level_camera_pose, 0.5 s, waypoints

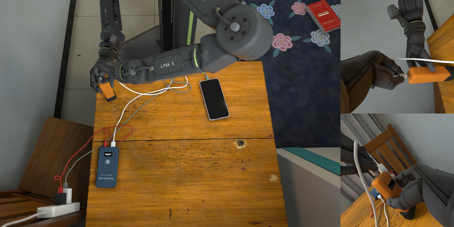R -232 821 391, 41 20 -89, -91 -3 -42, 29, tips 13 18 105, 20 60 105, 5 60 106, -9 36 47, -19 35 43. L -227 748 381, -60 76 -27, 54 14 -83, 0, tips 15 -37 103, 20 -49 106, 5 -37 101, -8 -36 47, -18 -35 43. Base. Camera 1551, 0 94 34, 100 0 0
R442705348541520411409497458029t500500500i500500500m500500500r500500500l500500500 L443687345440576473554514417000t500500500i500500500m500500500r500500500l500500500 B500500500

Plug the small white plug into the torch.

R442705348541520411409497458015t500510498i500495499m500495499r500500501l501500501 L443688345t503470482i496521491m499507496l501500501
